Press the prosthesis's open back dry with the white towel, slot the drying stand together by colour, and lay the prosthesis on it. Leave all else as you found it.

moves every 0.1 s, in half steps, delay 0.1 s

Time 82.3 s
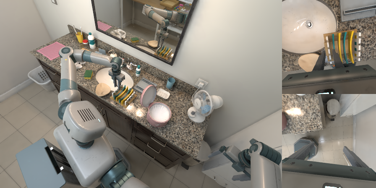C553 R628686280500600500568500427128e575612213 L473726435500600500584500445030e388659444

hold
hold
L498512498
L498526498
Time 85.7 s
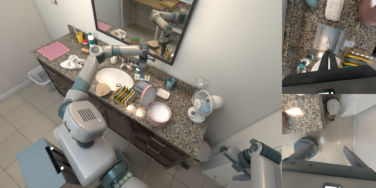C553 R628686280500600500568500427128e575612212 L533714465506600496470498405007e447654444

L584532540504554496500
L551548526504534496500
L525556515
L506558508
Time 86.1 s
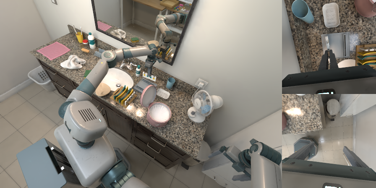C553 R628686279500600500568500427128e575612212 L545720470506600496448500415007e461659441

L498554504e506524502
L498536502e506516500
L498520500
hold
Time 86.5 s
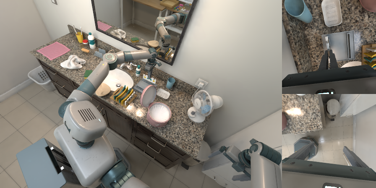C553 R628686280500600500568500426128e575612212 L545727470507600496447500415007e460662441

hold
hold
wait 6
L496498498
L492500498500502500500
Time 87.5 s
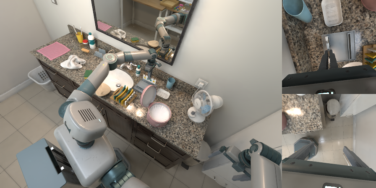C553 R628686280500600500568500427128e575612212 L545728470507600496447500415007e460662441

L490504498
L492508498
L492510500
L492510502
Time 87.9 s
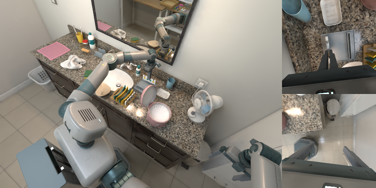C553 R628686280500600500568500427128e575612212 L544729470507600496447500415007e459663442

L490510502
L494510502502500502500
L496508500504500504500
L498508500504500508500
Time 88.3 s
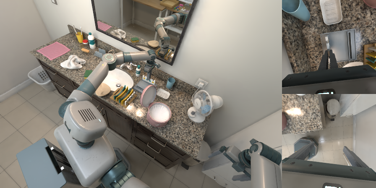C553 R628686279500600500568500426128e575612212 L544731470506600497447500415007e459664442

L500508500504500508500
L500508500504500508500
L500508500504500506500
L498508498504500504500
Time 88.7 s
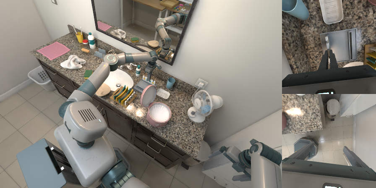C553 R628686279500600500568500426128e575612212 L544732470501600499447500415007e463664441

L498506498504500504500
L498504498
hold
hold
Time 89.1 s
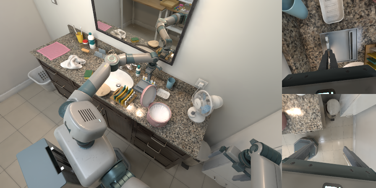C553 R628686279500600500568500427128e575612212 L544733470500600501447501415007e464664440

hold
L498498500500500500513
hold
hold
hold
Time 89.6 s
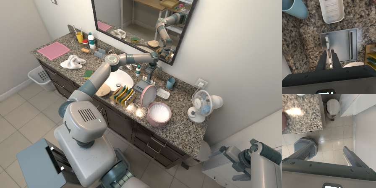C553 R628686280500600500568500427128e575612212 L544733470500600501447501415020e464664440

hold
L496484498
L496466498
L489444488500492498500
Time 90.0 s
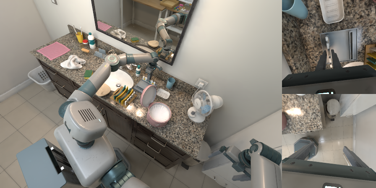C553 R628686280500600500568500427128e575612212 L544732470500600501447501415020e464663440

L479432475500480500503
L460444452500462500500e451460512
L443464429500442500500e429462519
L426486411498428500500
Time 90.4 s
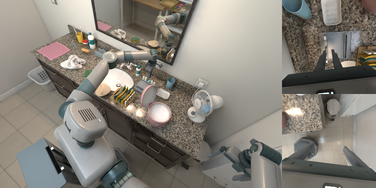C553 R628686279500600500568500427128e575612212 L540723464500600502462501407023e456657442

L419498402498420500500
L417502398496418500500
L417502398496418500503e423486516
L419502398496418500500e428484511
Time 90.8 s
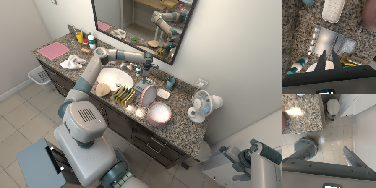C553 R628686280500600500568500427128e575612212 L526723446500600501511501401026e442654446

L419502396498418500500e434482507
L417504396498416500500e438484505
L417502396498416500503e444484503
L419502398496416500500e450484500
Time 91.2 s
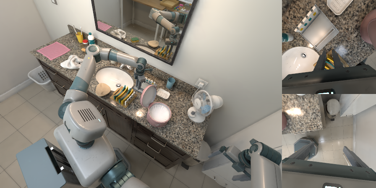C553 R628686280500600500568500426128e575612212 L513723430501600502555501416029e431651447

L419504398496418500500
L432510413496430500500
L447518434496448500500
L466518460498468502500
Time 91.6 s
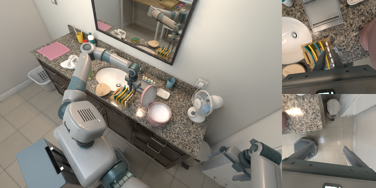C553 R628686279500600500568500426128e575612213 L503725417501600501581500441029e424649447

hold
hold
hold
hold
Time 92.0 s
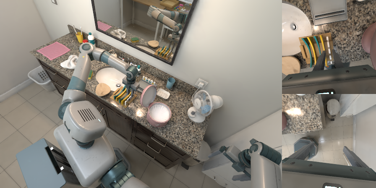C553 R628686280500600500568500427128e575612213 L502726416500600500584500445029e423649447

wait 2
L500514498
L500528498498500498500
L500542498
L498544498
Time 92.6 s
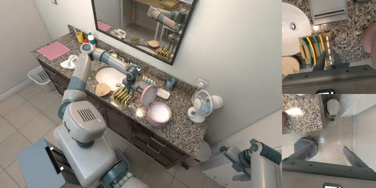C553 R628686280500600500568500427128e575612213 L502730415500600499584500445029e424651447

L498532498
hold
hold
L498500500500500500471
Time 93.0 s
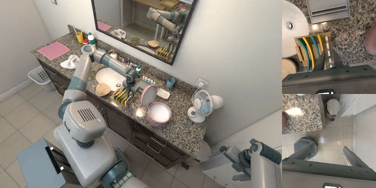C553 R628686280500600500568500427128e575612213 L502734415500600499584499445029e424654448

hold
hold
hold
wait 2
L498484500
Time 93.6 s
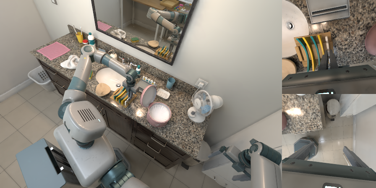C553 R628686280500600500568500427128e575612213 L502734415500600499584499445007e424654448

L498466500
L498438500e494466492
L500414500e495454488
L504402506502508500500e497454488
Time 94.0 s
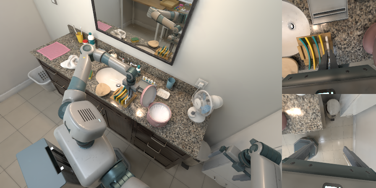C553 R628686280500600500568500427128e575612213 L502724415500600499583499445007e423650447

L511404516502520500500e501458488
L523430529502540498500
L534460540500560496500
L542484550502572496500
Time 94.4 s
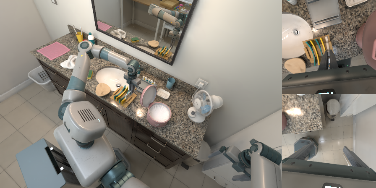C553 R628686279500600500568500426128e575612213 L505714419501600500572499431007e423645446

L547496554502578494500
L547498556502580494500e526520505
L547500556502580494500e528516503
L547500556502580494500
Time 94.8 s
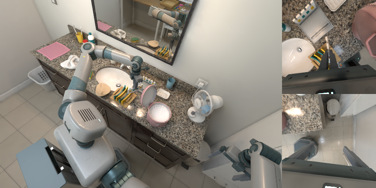C553 R628686280500600500568500427128e575612213 L514714429504600498531497405007e427648446

L549500556504582494500
L549500556504582494500
L549500556504582494500
L547502554502582494500
